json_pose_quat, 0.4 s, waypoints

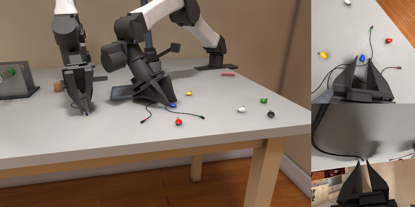R 398 -263 814, 73 17 -67, -23 97 0, 18. L 427 -30 821, 43 36 -83, 62 -79 -2, 30. Camera 945 -182 1047, -90 19 -40, 22 97 -4
{"right": {"position": [0.398, -0.263, 0.814], "rotation": [0.405, -0.107, 0.907, 0.046], "gripper": 0.018}, "left": {"position": [0.427, -0.030, 0.821], "rotation": [0.103, -0.905, -0.309, -0.275], "gripper": 0.030}}

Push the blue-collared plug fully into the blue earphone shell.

{"right": {"position": [0.399, -0.263, 0.813]}, "left": {"position": [0.427, -0.031, 0.816], "rotation": [0.101, -0.905, -0.309, -0.275]}}
